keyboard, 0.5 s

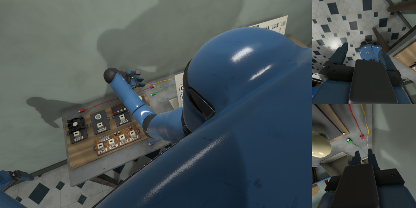R -83 693 593, 57 71 42, -36 -25 90, 25. L -566 707 43, 0 100 0, 66 0 75, 94. Base. Head -49 58. Camera 798, 0 84 54, 100 0 0

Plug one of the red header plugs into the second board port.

R> d14 f41 w15 k6 q9 l14
